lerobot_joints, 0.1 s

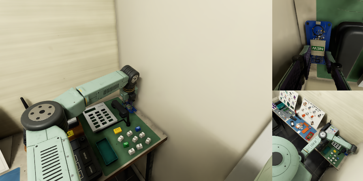R joints -5 99 91 83 97 79 -80, 767 -380 835, 31 -12 -94, 1 99 -12, 29. Torso joints 588. Base. Head -36 33. Camera 228 -52 1338, 68 -49 -55, -59 -81 0
{"j1.pos": -4.8, "j2.pos": 99.0, "j3.pos": 91.2, "j4.pos": 83.1, "j5.pos": 97.4, "j6.pos": 79.4, "j7.pos": -80.2, "grip.pos": 24, "t1.pos": 588.2, "forward.pos": 0.0, "left.pos": 0.0, "turn_left.pos": 0.0, "pan.pos": -35.9, "tilt.pos": 33.1}

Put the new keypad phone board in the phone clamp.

{"j1.pos": -4.7, "j2.pos": 100.7, "j3.pos": 89.7, "j4.pos": 82.3, "j5.pos": 95.7, "j6.pos": 81.1, "j7.pos": -79.2, "grip.pos": 21, "t1.pos": 588.3, "forward.pos": 0.0, "left.pos": 0.2, "turn_left.pos": 0.0, "pan.pos": -35.9, "tilt.pos": 33.1}
